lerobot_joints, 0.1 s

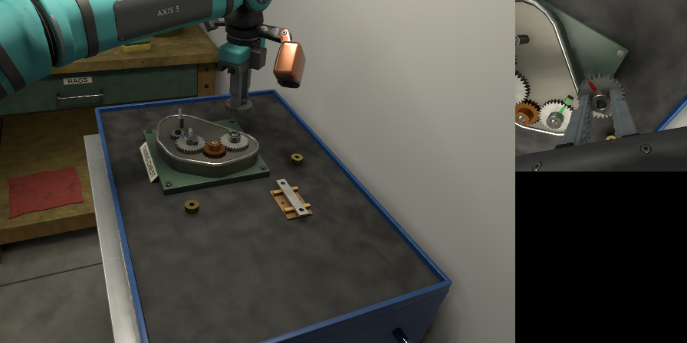R joints -10 9 78 0 92 73, 743 119 1064, 0 0 -100, 89 46 0, 23. Camera 271 -518 1467, 52 61 -60, 80 -60 8
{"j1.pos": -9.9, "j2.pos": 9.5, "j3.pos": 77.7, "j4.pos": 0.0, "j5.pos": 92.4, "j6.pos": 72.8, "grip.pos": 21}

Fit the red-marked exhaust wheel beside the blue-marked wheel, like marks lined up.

{"j1.pos": -12.6, "j2.pos": 4.3, "j3.pos": 82.0, "j4.pos": 0.1, "j5.pos": 93.5, "j6.pos": 43.0, "grip.pos": 0}
